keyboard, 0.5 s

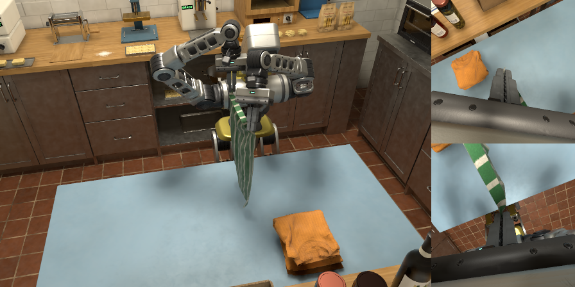R 43 673 1180, 2 100 -10, -100 2 -1, 3. L 95 678 941, -12 81 -57, -88 18 45, 2. Base. Camera 1932, -2 62 79, 100 2 0

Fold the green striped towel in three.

R> z2
